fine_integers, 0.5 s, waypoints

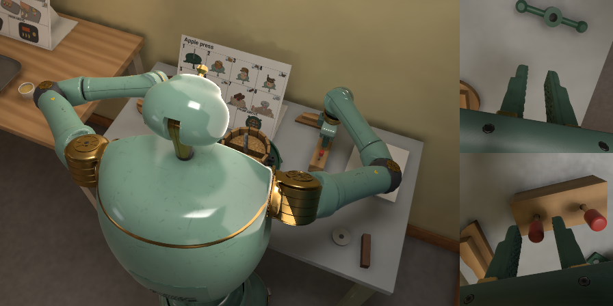R 501 -336 858, 1 0 -100, -98 19 -1, 36. L 373 201 946, -1 0 -100, -95 31 1, 20. Base. Camera -357 -201 2015, 53 13 -84, 21 -98 -2
50124,-33592,85770,-19978,24174,-83,3555,37251,20075,94552,18450,-25357,-79,2011,0,0,0

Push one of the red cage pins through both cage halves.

50135,-33628,85735,-19976,24170,-83,3555,37541,21763,93846,19257,-24801,-151,2011,4,-5,0
